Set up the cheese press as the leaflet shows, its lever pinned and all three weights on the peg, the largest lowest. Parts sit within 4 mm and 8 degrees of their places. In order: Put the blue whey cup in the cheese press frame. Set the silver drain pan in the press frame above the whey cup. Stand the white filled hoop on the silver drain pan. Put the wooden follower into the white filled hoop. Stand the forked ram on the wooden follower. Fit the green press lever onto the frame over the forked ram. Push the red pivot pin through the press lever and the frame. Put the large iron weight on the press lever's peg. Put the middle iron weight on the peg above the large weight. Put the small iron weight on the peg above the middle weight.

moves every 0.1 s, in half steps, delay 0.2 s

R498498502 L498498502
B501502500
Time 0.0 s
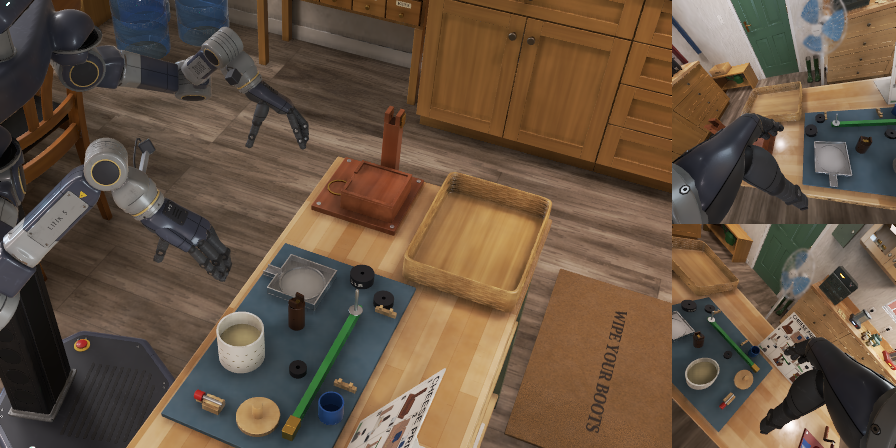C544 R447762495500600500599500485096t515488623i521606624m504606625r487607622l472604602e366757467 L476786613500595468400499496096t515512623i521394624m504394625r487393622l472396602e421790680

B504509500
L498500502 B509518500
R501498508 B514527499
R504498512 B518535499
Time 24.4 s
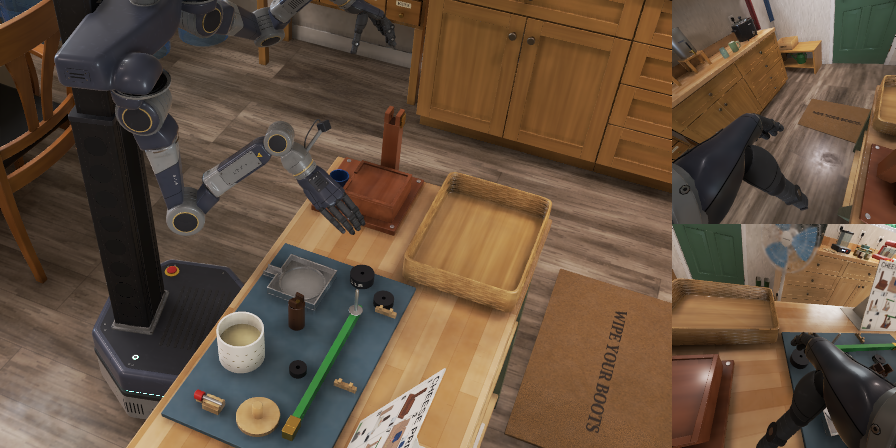C544 R513838615530592526565501424096t515468611i521625611m504626613r487625609l471621588e420841615 L535798740513595470410499457096t515512623i521394624m504394625r487393622l472396602e459805775

R445530424485466510500
R443534428485466510500
R448534432486470507500
R461538451489478505500
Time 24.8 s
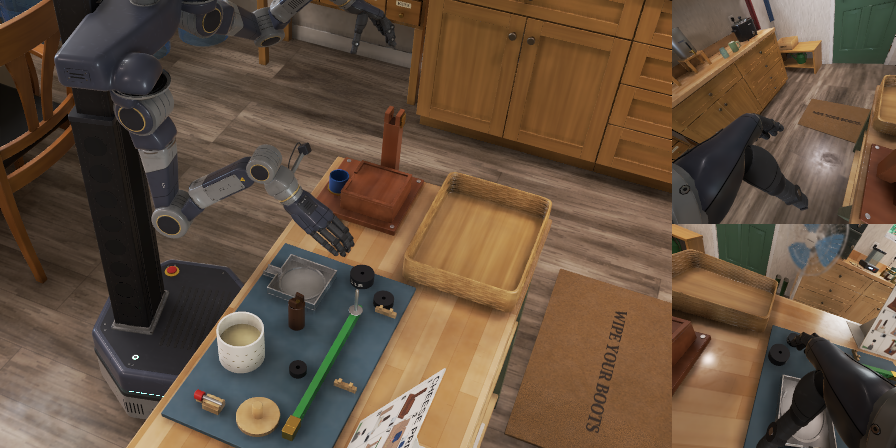C544 R502842598515596522582500442096t515468611i521625611m504626613r487625609l471621588e413842615 L535798740513595470410499457096t515512623i521394624m504394625r487393622l472396602e460805775

R476540473493486505500
R489526488
hold
hold
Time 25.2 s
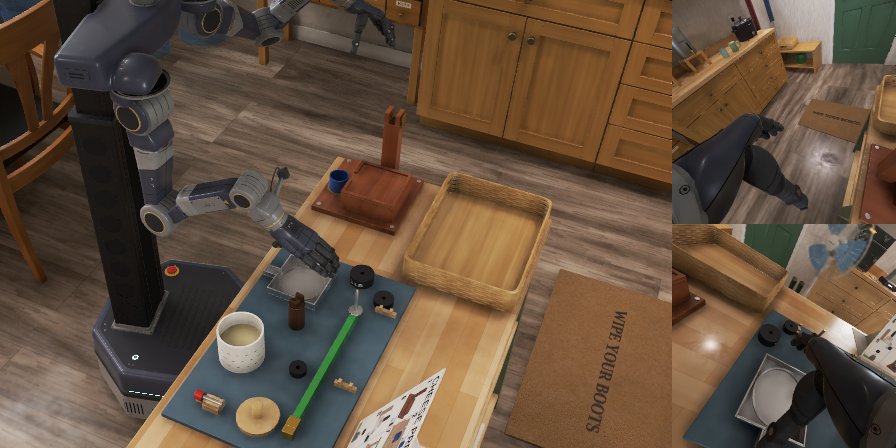C544 R494851587508598516591500458096t515468611i521625611m504626613r487625609l471621588e407843617 L535798740513595470410499457096t515512623i521394624m504394625r487393622l472396602e460805775

hold
hold
R500516500
R502534503
R502540503
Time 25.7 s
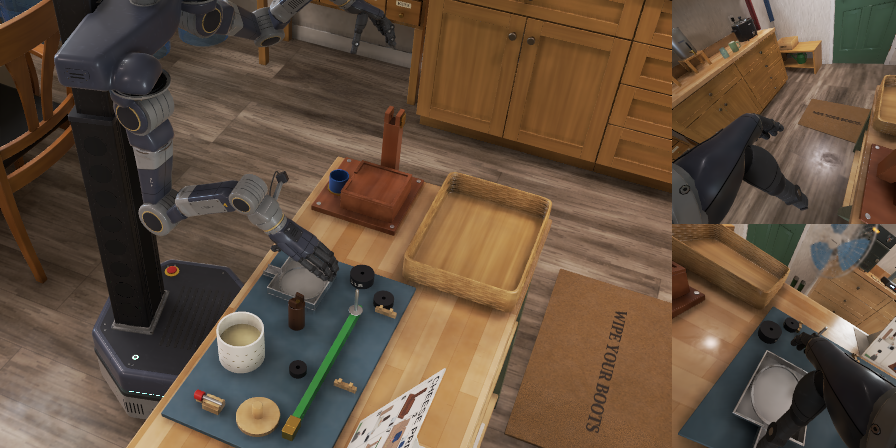C544 R493852586507598516591500458096t515468611i521625611m504626613r487625609l471621588e407843617 L535798740513595470410499457096t515512623i521394624m504394625r487393622l472396602e460805775

R501536502499500498500
R499530503
R498524504
R498514501
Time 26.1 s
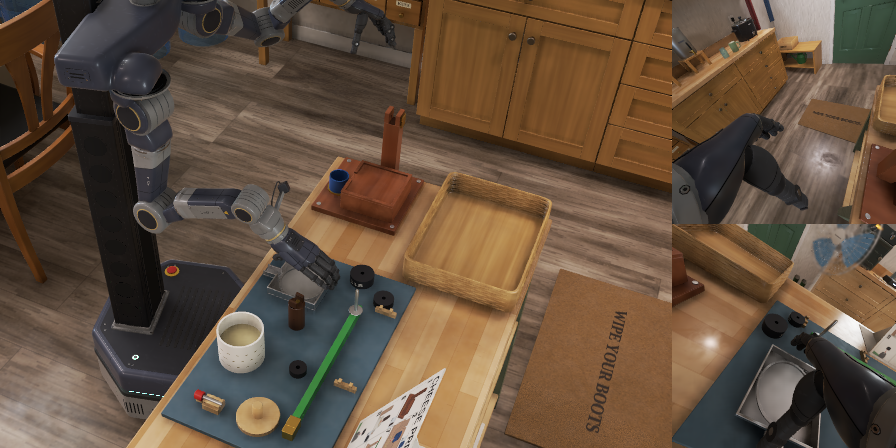C544 R494861587507599515591500458096t515468611i521625611m504626613r487625609l471621588e403843619 L535798740513595470410499457096t515512623i521394624m504394625r487393622l472396602e460805775

hold
hold
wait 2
Rt500508505i500493506m500491507r500492506l501492507
Rt500513508i500490508m500488509r500489509l501489510
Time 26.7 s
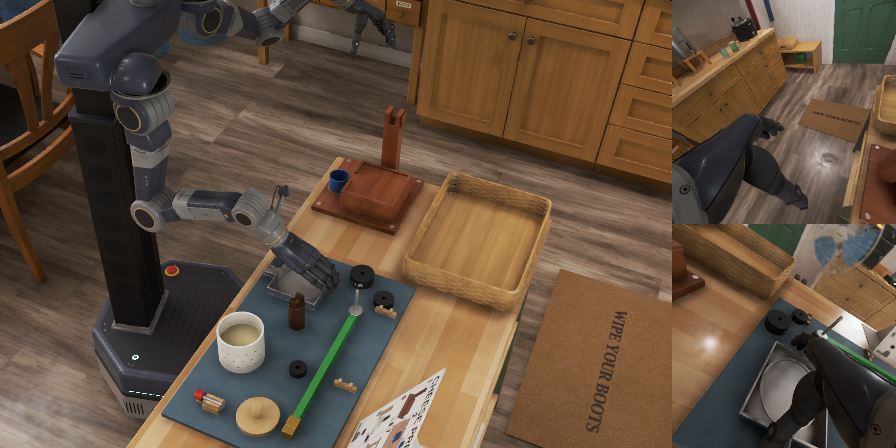C544 R494863587508599515591500458096t515468611i521625611m504626613r487625609l471621588e402843620 L535798740513595470410499457096t515512623i521394624m504394625r487393622l472396602e460805775

Ri500489508m500487508r500489508l501490509
Ri500492506m500494504r500495503l500496504
Rt500499500i500498501m500498500r500499500l500497502
Rt500504501i500494501m500497500r500498501
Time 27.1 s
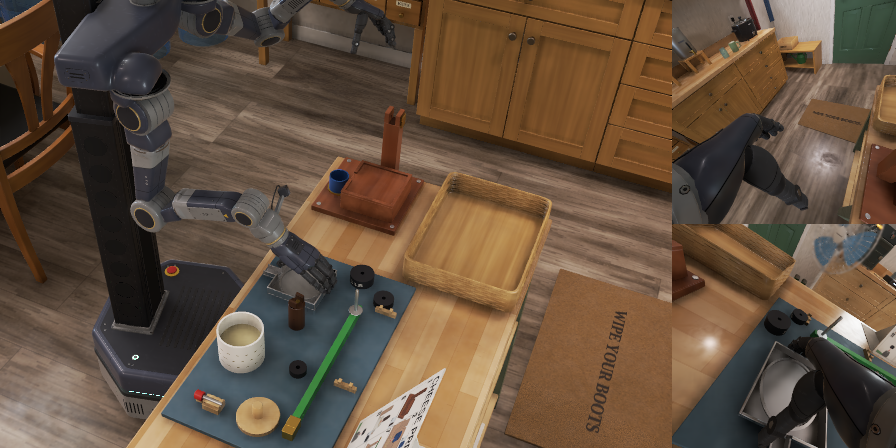C544 R494863587508599515591499458096t515477617i521616619m504615621r487616617l472610598e402843620 L535798740513595470410499457096t515512623i521394624m504394625r487393622l472396602e460805775

Rt500514504i500490502m500494500
Rt500518506i500490503m500494501r500497501
Rt500518506i500487506m500489504r500496502l500498501
Rt500521506i500486506l500496503
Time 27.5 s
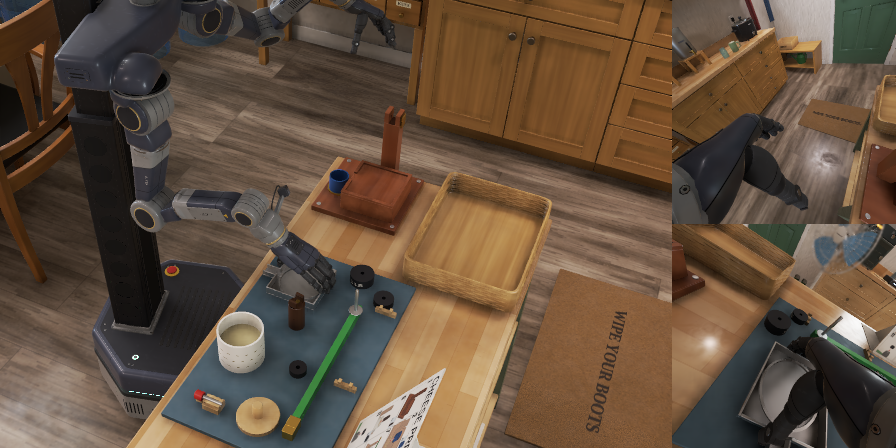C544 R494863587508599515591499458096t515479618i521614619m504614621r487615617l472608600e401843620 L535798740513595470410499457096t515512623i521394624m504394625r487393622l472396602e460805775

Rt500522506l500496503
Rt500523506i500485505m500489503r500496501
hold
R500498500
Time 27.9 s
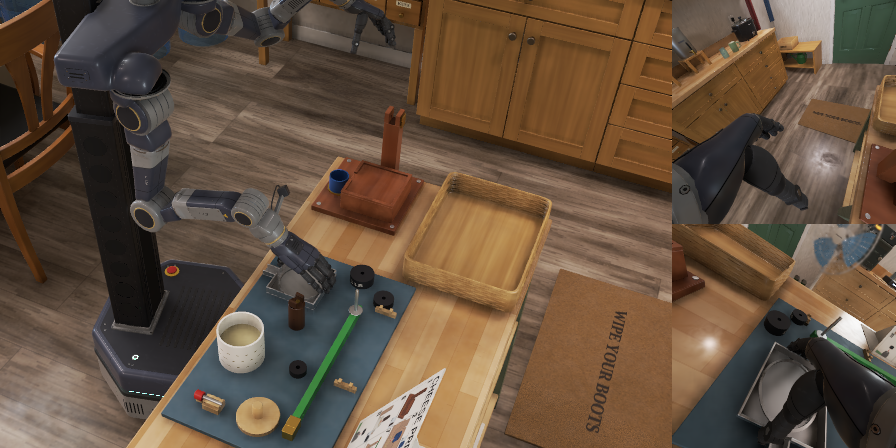C544 R494863587508599515591499458096t516479618i521614620m504613622r487614618l472604602e401843620 L535798740513595470410499457096t515512623i521394624m504394625r487393622l472396602e460805775

R500482500
R499460498
R499444498t497521505r501496501
R499442498
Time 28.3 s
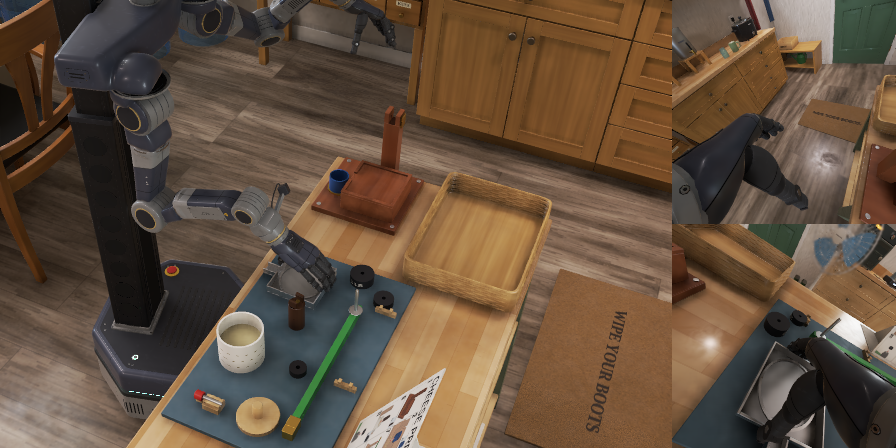C544 R494861587508599515591500458096t517480619i521614620m504613623r487613618l472603603e402843620 L535798740513595470410499457096t515512623i521394624m504394625r487393622l472396602e460805774

R497458499t496519505i500486505m500489502
R497480499
Rm501490502
Rt497518505i500487505
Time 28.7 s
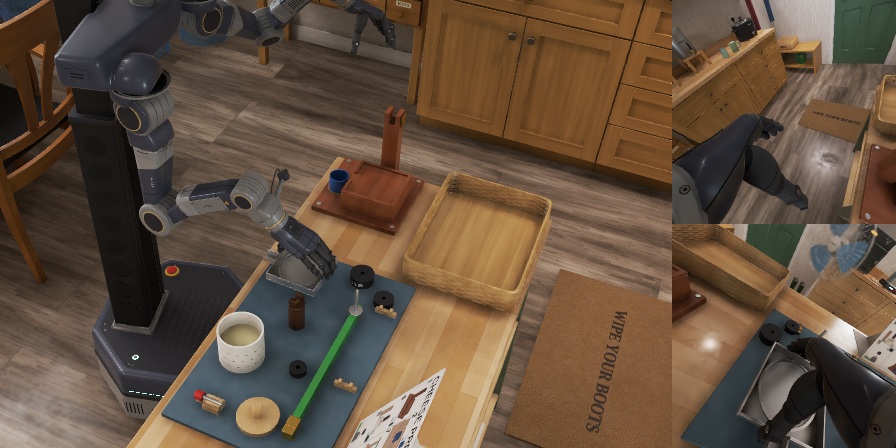C544 R494851587508599515591499458096t516479619i521614620m504613623r487613618l472603603e407843617 L535798740513595470410499457096t515512623i521394624m504394625r487393622l472396602e460805775

Rt497517504i500488504
Rm500491502
Rt497516504i499489504
hold
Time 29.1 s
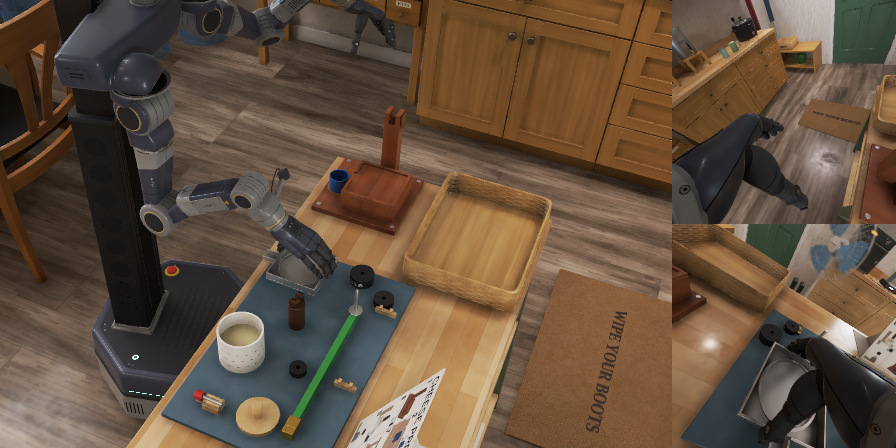C544 R494851587508598515591500458096t515479619i521614620m504613623r488614618l472603603e408843617 L535798740513595470410499457096t515512623i521394624m504394625r487393622l472396602e460805775

Rt497516504i499488504
R510492508
R530478526
R549462542
R562452554
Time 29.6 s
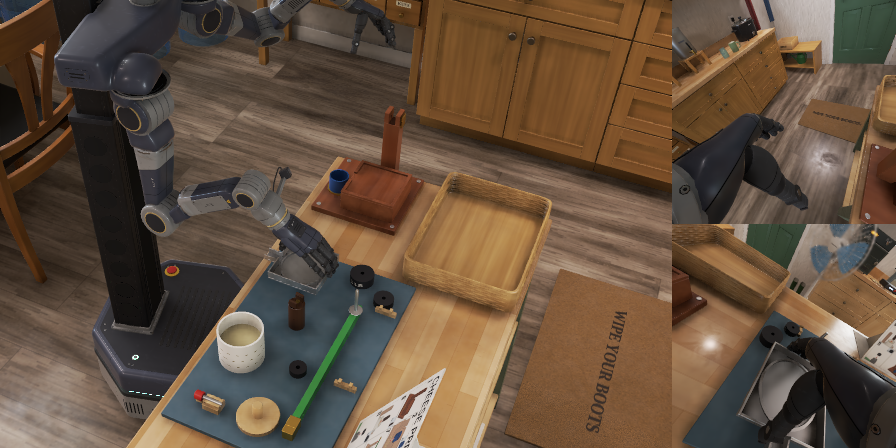C544 R496850589508598516591500458096t515480619i521614620m504614623r487614618l472603603e408843616 L535798740513595470410499457096t515512623i521394624m504394625r487393622l472396602e460805775

R569456564t497517505r501494502
R569470574e565484482
R567484583499498498500
R564492585
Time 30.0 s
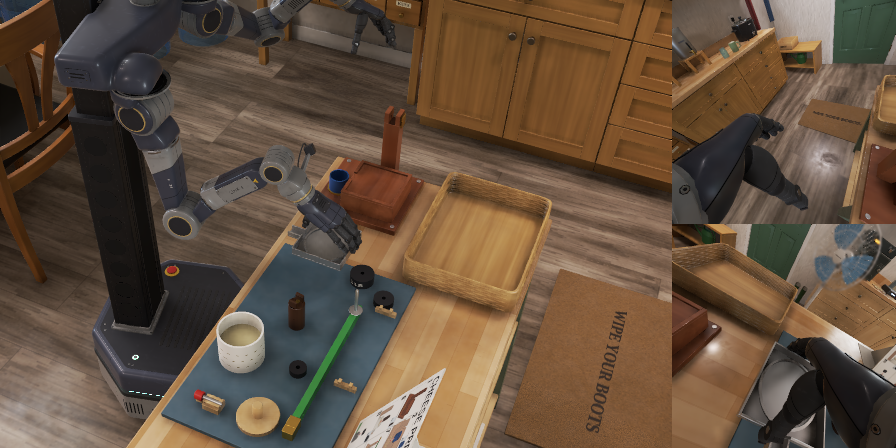C544 R511841602508599515591500458096t515479619i521614620m504614623r488614618l472603603e421841612 L535798740513595470410499457096t515512623i521394624m504394625r487393622l472396602e460805775

R558496591
R553496594t499517504i500490504m501492501
R549494595
R543494597
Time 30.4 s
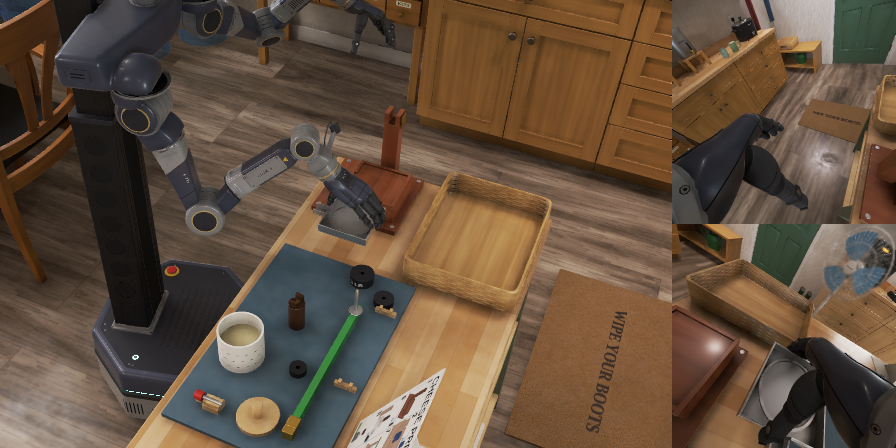C544 R525840621507599515591499459096t514479619i521614620m504613623r488613618l472603603e433837612 L535798740513595470410499457096t515512623i521394624m504394625r487393622l472396602e460805775

R538496600500498500500
R532494602t497517504i500487505m500490502r500493503
R527494603
R522496602499500498500
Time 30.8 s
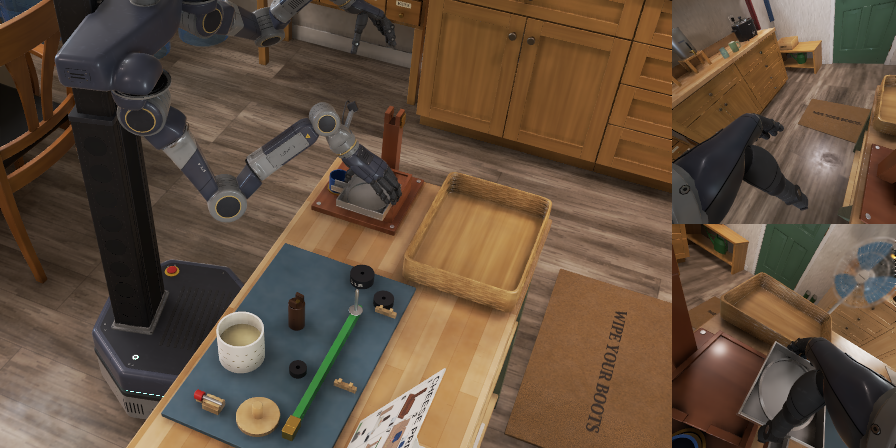C544 R535839643507599515591500459096t516480619i521615620m504614622r488614618l472603603e444831617 L535798740513595470410499457096t515512623i521394624m504394625r487393622l472396602e460805775

R517508583r501491503
R509526552
R502530523
R498516504
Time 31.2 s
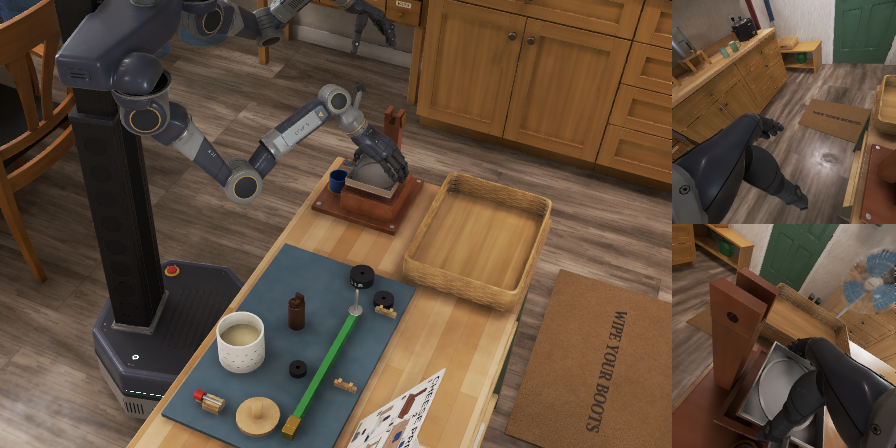C544 R540841663507599514591499459096t516480619i521615620m504614622r487614618l472603603e452825626 L535798740513595470410499457096t515512623i521394624m504394625r487393622l472396602e460805775

Rt496516504i500488504r501490503
hold
hold
hold
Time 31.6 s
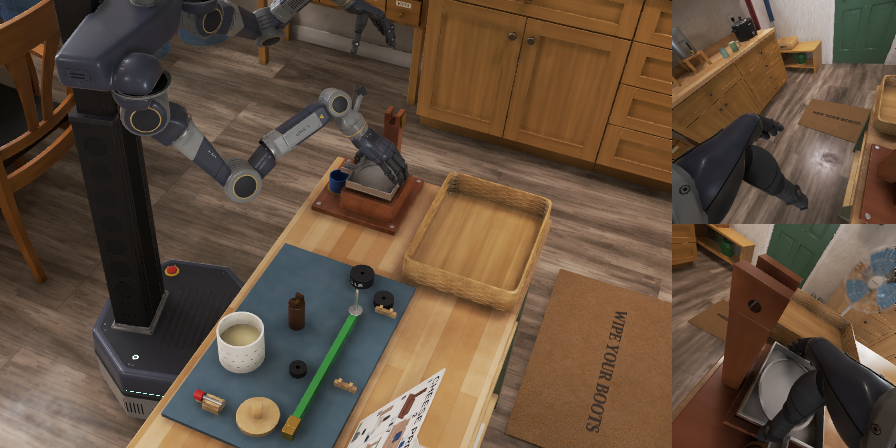C544 R540844665508599514591499459096t516480619i521614620m504614622r488613618l472603603e452825628 L535798740513595470410499457096t515512623i521394624m504394625r487393622l472396602e460805775

R498500497501498502500t496518504
R498502497
R498502497502498503500
R499502498
R499502498503500501500
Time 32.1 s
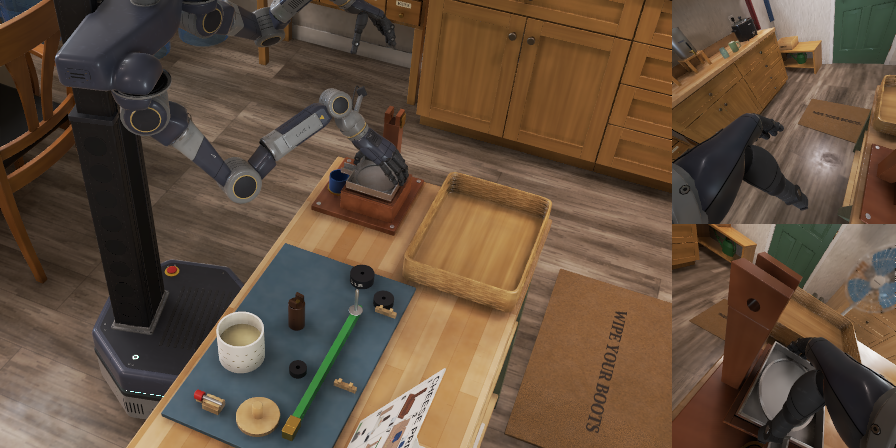C544 R540845665507599515592500460096t516480619i521614620m504614622r488613618l472603603e452826627 L535798740513595470410499457096t515512623i521394624m504394625r487393622l472396602e460805775

R497502499
R498502497
R498500494t495519505
R500498493
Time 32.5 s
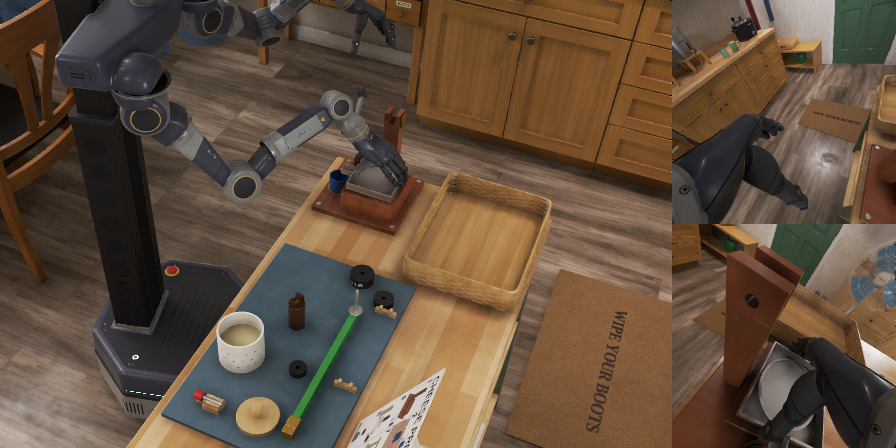C544 R540846665506598517592502461096t516480619i521614620m504614622r488613618l472603603e451826627 L535798740513595470410499457096t515512623i521394624m504394625r487393622l472396602e460805775

R500498493
R499500496498500501500
R498500497497500499500t496519504m501492501
R496502498496500498500
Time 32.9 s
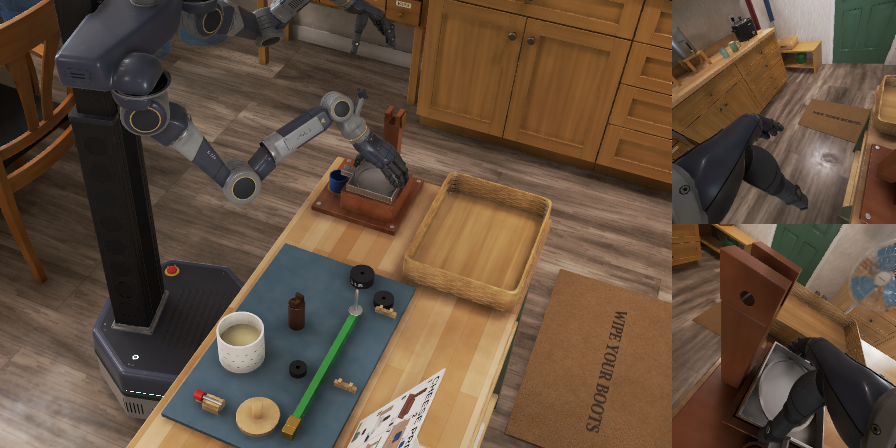C544 R541846664506598517592501461096t515479619i521614620m504613623r488613618l472603603e451826627 L535798740513595470410499457096t515512623i521394624m504394625r487393622l472396602e460805775

R497502499496500498500
R497504499494498499500
R497502499t495520505m500491502
R497502499499500498500
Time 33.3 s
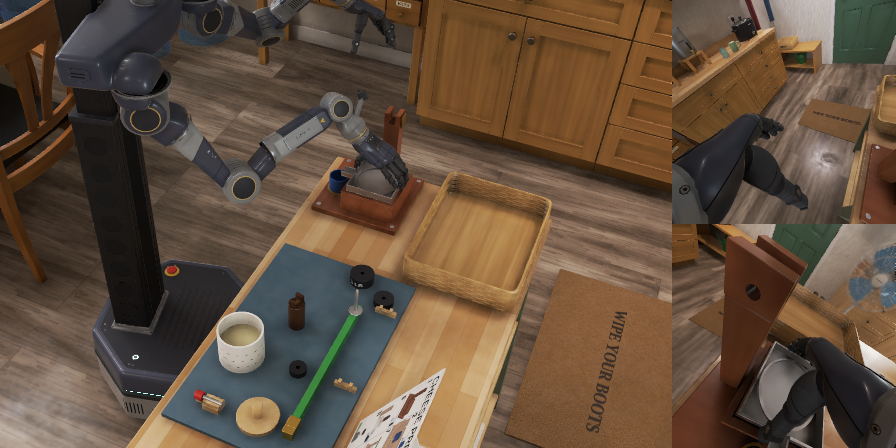C544 R541847664506599514592500460096t515480619i521614620m505614622r488613618l472603603e451826627 L535798740513595470410499457096t515512623i521394624m504394625r487393622l472396602e460805775

R497502499
hold
hold
hold
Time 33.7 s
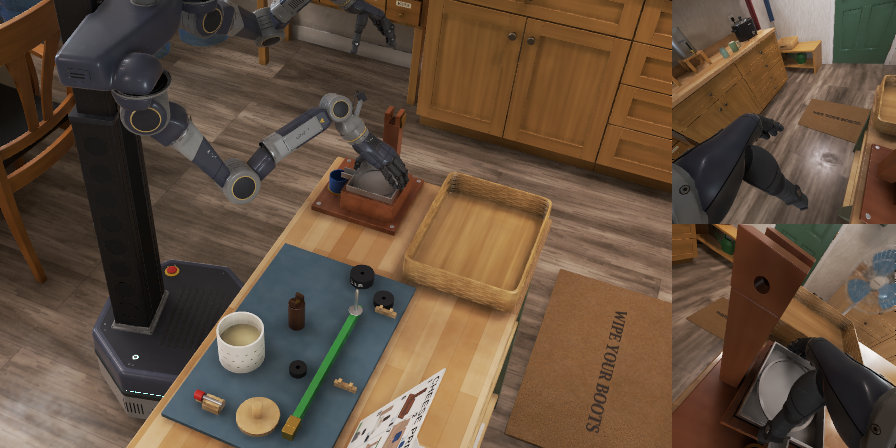C544 R541848664507599513592499460096t515479619i521614620m504613622r488613618l472603603e451826627 L535798740513595470410499457096t515512623i521394624m504394625r487393622l472396602e460805775

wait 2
R497500499t501510503i500495502m500496501r500495502
Rt500499500i500499500m500499500r500500501
Rt500498499i500501499m500501499r500501499l500501499
Rt499497498i500502498m500502498r500502498l500503498
Rt500497497i500504497m500504497r500503498
Rt499494495i500507495m500508494r500508494l500509494
Rt498495496l500513490
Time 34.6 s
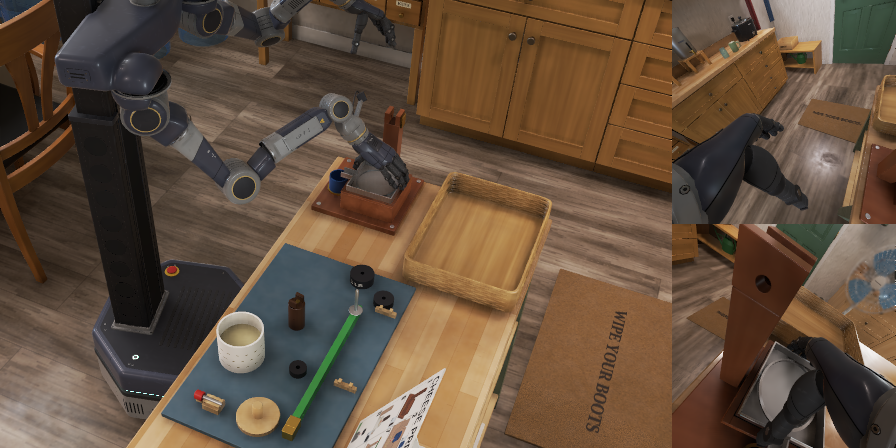C544 R541848664507599513592499460096t516476617i521616618m504616621r488615617l472603603e451826627 L535798740513595470410499457096t515512623i521394624m504394625r487393622l472396602e460805775

Rt499497498i500503498
Rm500501499
Rt501500500l499504496
hold
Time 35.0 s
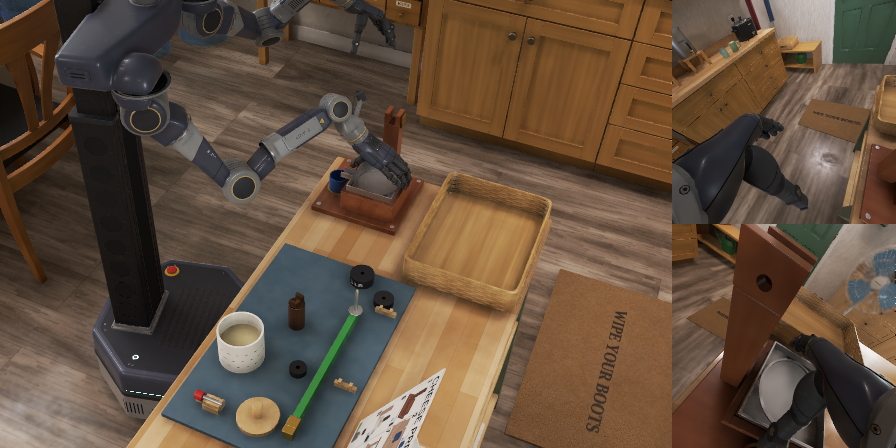C544 R541848665507599513592499460096t515471613i521622614m504623615r488623611l472615594e451826627 L535798740513595470410499457096t515512623i521394624m504394625r487393622l472396602e460805775

hold
R498470490t500505503i500494504m500494504r500495504l500494505
R497446475502502499500
R499452442505506497500i500494504m500494504r500495504
R501474410508510497500t500502501i500495503m500495503r500495503
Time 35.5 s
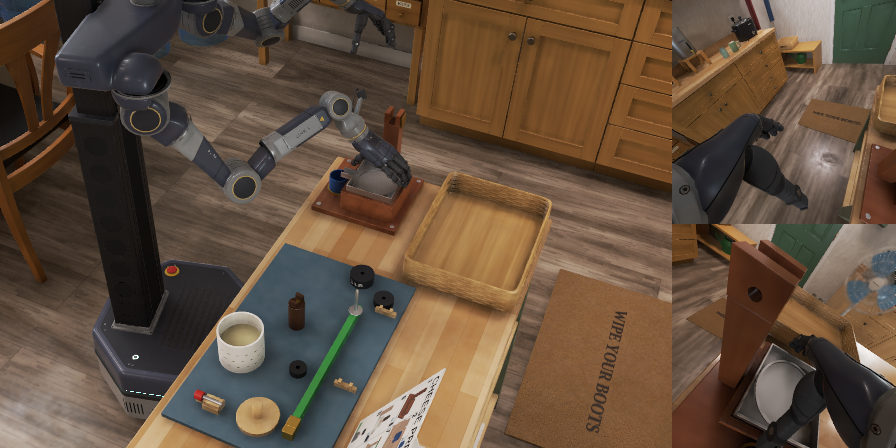C544 R541844663507599513592498460096t515473615i521619616m504620618r488620613l472612597e451826627 L535798740513595470410499457096t515512623i521394624m504394625r487393622l472396602e460805775

R501488392508510497500t500502501
R498492389509510496500t500503501e482516457
R497494390509512496500t500503502i500501500
R492494391509512496500t500504502i500497501m500498501
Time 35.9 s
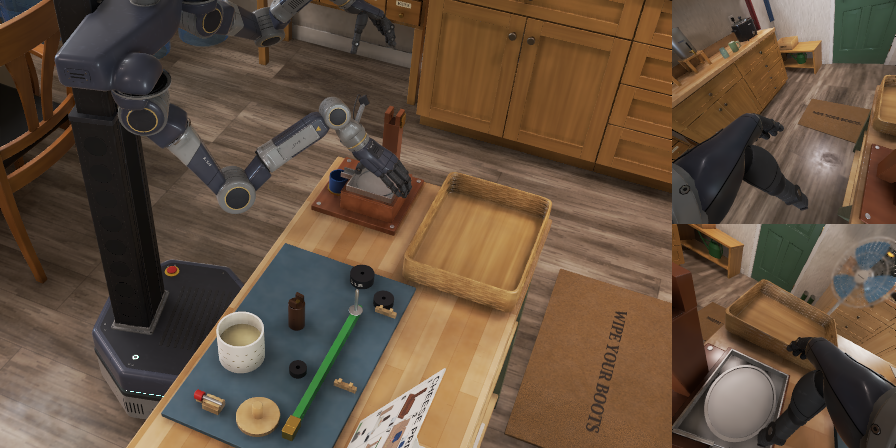C544 R541839644511598517589498454096t515477617i521613620m504614621r488615617l473608599e449828621 L535798740513595470410499457096t515512623i521394624m504394625r487393622l472396602e460805775

R485494391508512494500t500499500i500499500m499500500
R476494392508512494500t500502501i500498501m500499500
R473494395508512494500t500500501i500501500m500501500l499503498
R470494394508512494500t500501501
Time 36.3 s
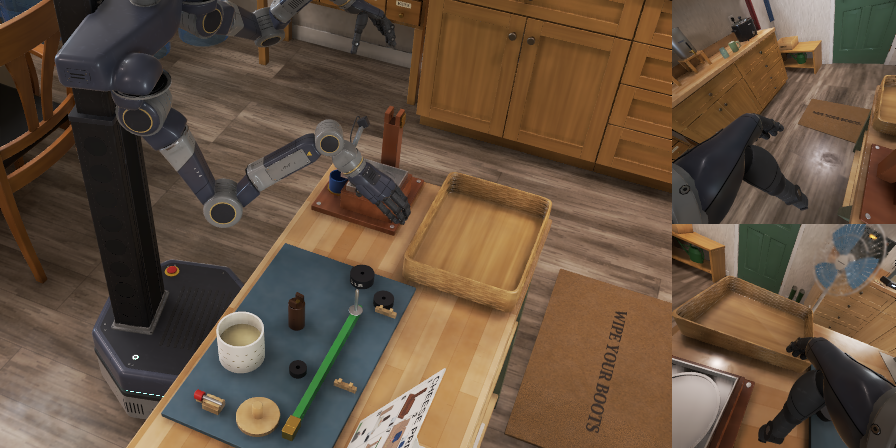C544 R539838620516596523584499446096t515480619i521612620m504613622r488614617l473609599e444832613 L535798740513595470410499457096t515512623i521394624m504394625r487393622l472396602e460805775

R466494395508510494500
R463494397508510494500
R455494400508512494500
R449496402508512494500
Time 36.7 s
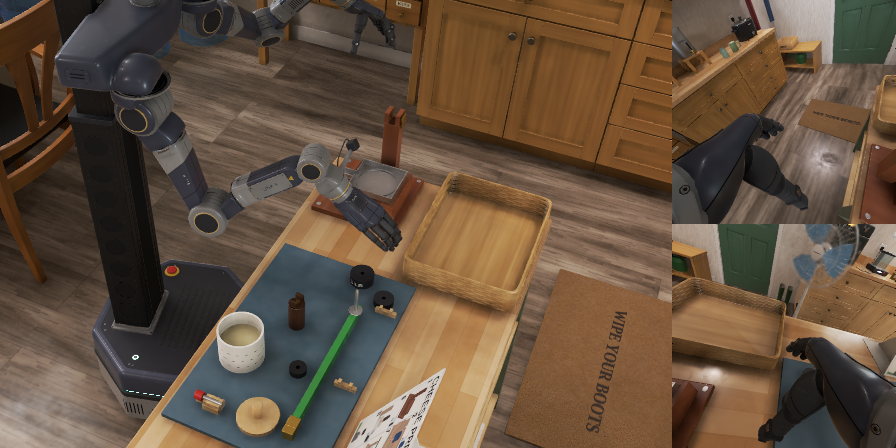C544 R532837597522593528579499439096t515481620i521612620m504614622r488614617l472611597e437835609 L535798740513595470410499457096t515512623i521394624m504394625r487393622l472396602e460805775

R445496404507512493500
R442496406507512493500
R437494410508512494500
R434494412508512494500
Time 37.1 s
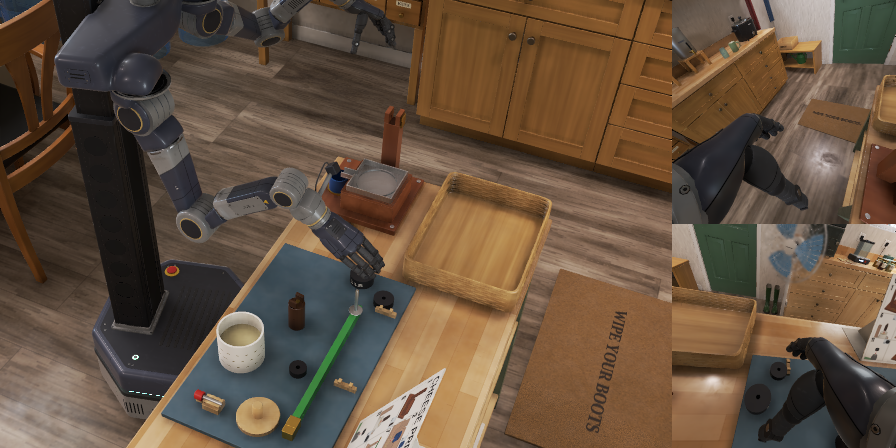C544 R522836576530590531573499432096t515481620i521612620m504614622r488614617l472611597e431837606 L535798740513595470410499457096t515512623i521394624m504394625r487393622l472396602e460805775

R429496418507514493500
R424496422507514493500
R420496424507512493500
R417496426507512493500
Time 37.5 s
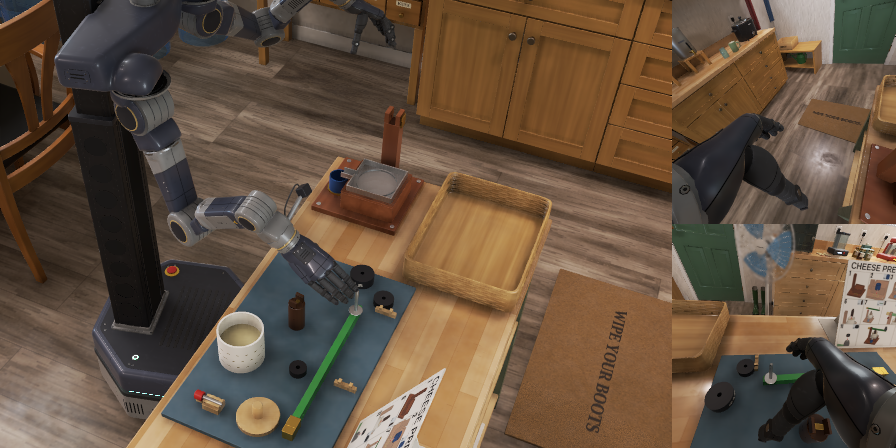C544 R507834557538587533566499425096t515481620i521612620m504614622r488614617l472611597e426838603 L535798739513595470410499457096t515512623i521394624m504394625r487393622l472396602e460805775

R413496431506512491500
R411496435506514491500
R408496442508514490500
R405496447508514490500
